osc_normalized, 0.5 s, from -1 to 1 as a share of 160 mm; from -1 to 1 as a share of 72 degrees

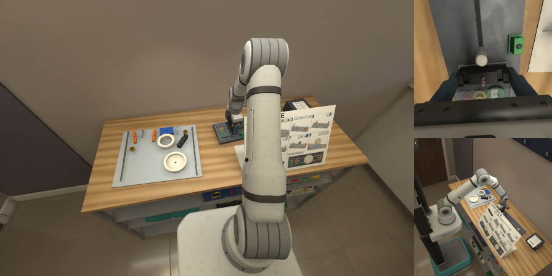R 615 -99 51, 0 0 -100, -99 -11 0, 84. Base. Head -9 52. Camera -1 139 763, 61 -9 -78, -15 -99 0

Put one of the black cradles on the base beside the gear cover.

[0.004, -0.001, -0.050, 0.000, 0.000, 0.000, -0.80, 0.000, 0.000, 0.000, 0.000, 0.000]
